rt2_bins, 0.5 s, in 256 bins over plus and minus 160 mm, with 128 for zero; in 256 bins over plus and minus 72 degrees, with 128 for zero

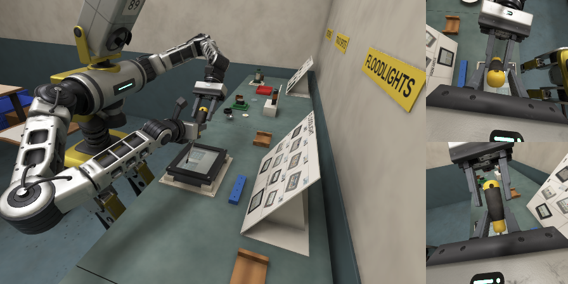R 381 4 226, 23 93 -28, 97 -21 9, 31. L 383 31 251, -8 -68 -73, -97 21 -9, 50. Base. Camera 613 -647 566, -23 83 -50, 96 28 4

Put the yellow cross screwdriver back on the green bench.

0 128 128 128 128 128 128 252 131 150 151 128 128 128 138 128 128 128
